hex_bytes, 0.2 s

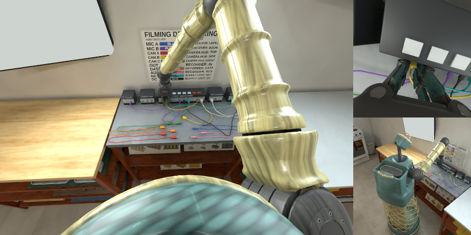R -73 657 723, 0 100 2, 100 0 5, 17. Base. Head -24 49. Camera 703, 0 75 66, 100 0 0

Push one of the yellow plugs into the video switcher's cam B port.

7FF8007FB8017F9802B74800800800800800
